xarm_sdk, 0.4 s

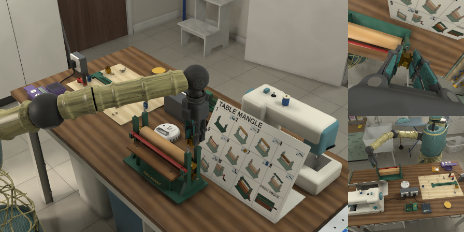R 983 -390 265, 1 -1 -100, 56 -83 1, 27. Base. Camera 754 -1606 1204, 10 82 -57, 99 -13 -1
arm.set_servo_cartesian([983.2, -390.0, 265.4, 179.5, -0.1, 34.3])
arm.set_gripper_position(201)
base.move(0.0, 0.0, 0.0)

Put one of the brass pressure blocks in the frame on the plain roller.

arm.set_servo_cartesian([983.2, -389.3, 228.2, 179.5, -0.1, 34.3])
arm.set_gripper_position(0)
